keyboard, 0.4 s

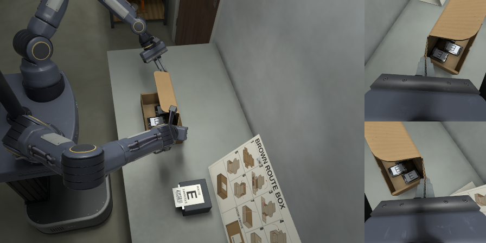R 97 983 600, 31 74 60, 95 -21 -22, 2. L 31 983 905, 53 73 -42, -77 21 -60, 2. Base. Camera 1177, 10 84 54, 99 -12 0

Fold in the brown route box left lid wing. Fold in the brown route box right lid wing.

R> a20 f6 w8 i6 e20 l1 x2 L> a15 f6 s15 k5 q20 l3 x2
